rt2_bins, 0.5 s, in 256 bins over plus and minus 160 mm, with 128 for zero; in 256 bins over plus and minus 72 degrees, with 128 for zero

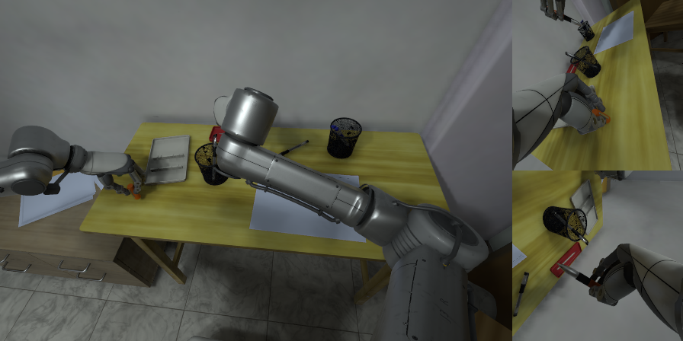R 697 -75 217, 81 -27 -52, 18 96 -21, 9, tips 16 36 133, 25 61 135, 5 62 135, -10 70 131. L 536 237 61, 0 0 -100, -58 82 0, 9, tips 16 -37 134, 25 -59 134, 7 -65 135, -11 -45 61. Base. Camera 199 -199 627, 61 14 -78, 16 -99 -6

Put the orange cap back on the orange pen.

0 127 127 129 160 134 115 255 128 128 128 128 128 128 128 128 128 128 128 128 133 123 171 124 133 135 255 127 127 128 128 128 128 128 128 128 128 128 128 128 128 128
